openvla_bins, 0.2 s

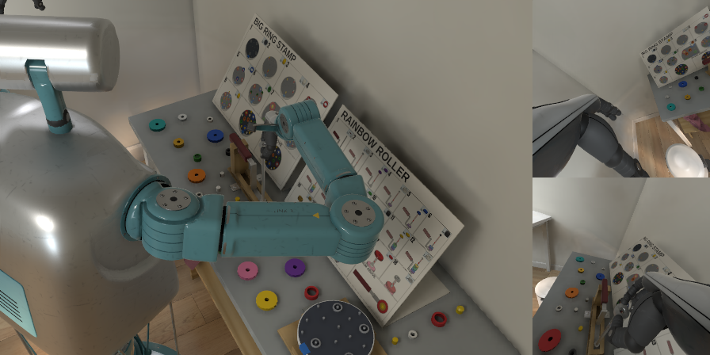R -7 -67 1409, -32 65 69, 2 -72 69, 11, tips 17 29 106, 17 65 108, 6 44 67. L -575 -378 1415, -1 69 72, -58 59 -57, 96, tips 15 12 123, 21 -106 124, 4 -106 125. Base. Camera 1975, 1 -69 -72

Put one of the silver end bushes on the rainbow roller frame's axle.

127 130 132 128 128 128 21 128 128 128 128 128 128 128 128 128 128 128 128 128 128 128 255 128 128 128 128 128 128 128 128 128 128 128 128
